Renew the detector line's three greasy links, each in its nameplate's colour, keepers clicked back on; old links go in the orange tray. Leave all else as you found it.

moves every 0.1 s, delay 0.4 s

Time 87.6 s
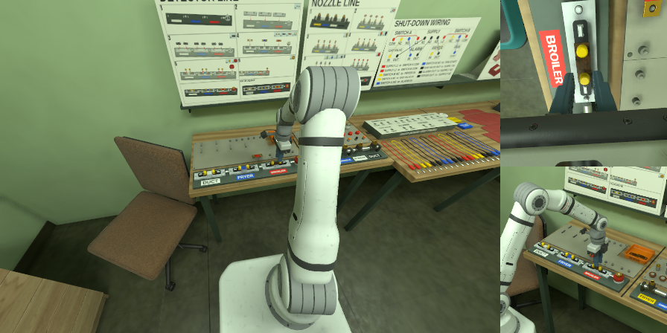C546 R543649403500600500479500598022e540536327

R500506500
R500511500
R500512500
R500509500
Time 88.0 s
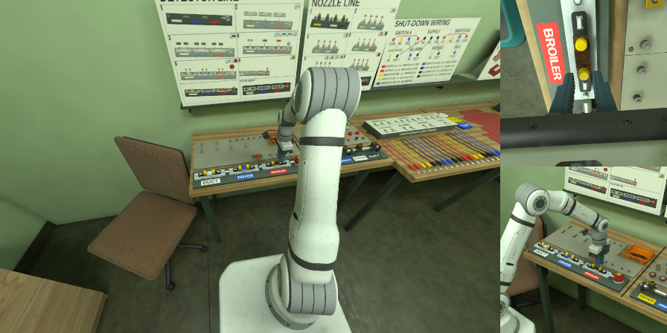C546 R543649403500600500479500598022e540536327

R500506499
R500504499
hold
hold
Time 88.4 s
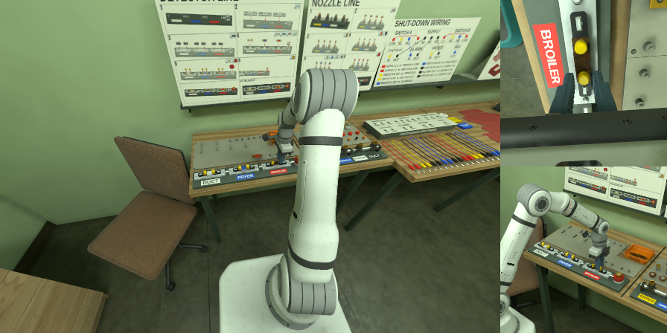C546 R543653403500600500479500598022e540538329

R500500501500501500478
hold
R500500500500500500500
hold
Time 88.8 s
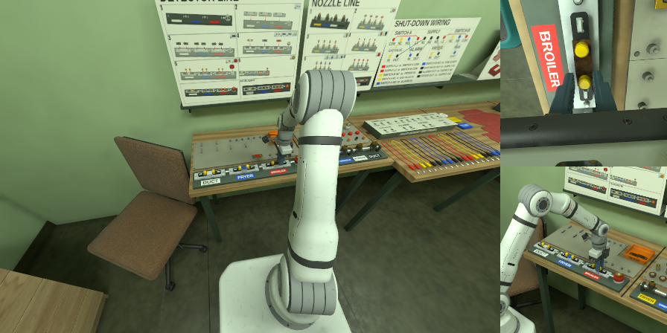C546 R543655403500600500479500598022e540538329

hold
hold
R500499500501500493500
R500499500503500486500
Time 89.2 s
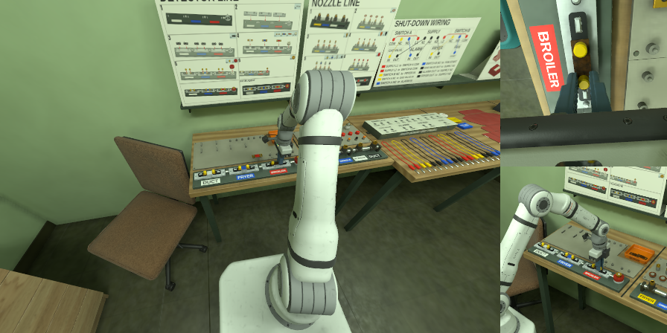C546 R543655403500600500479500598013e540538330

R499499500504500482500
R499501499503500483500
R499500500502500490500
R500499500
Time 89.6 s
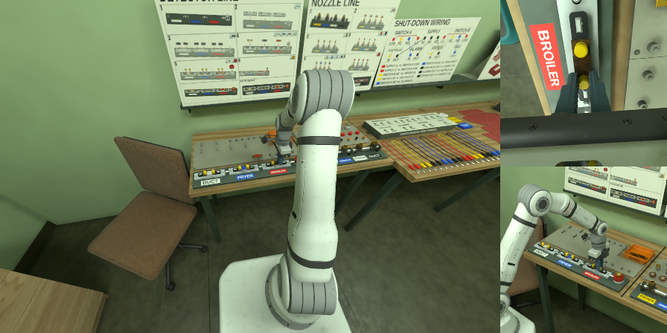C546 R543654403510600502479500598013e538538329

R501498499499500507500
R501496499497500514500
R501494500496500517500
R500494501497500516500
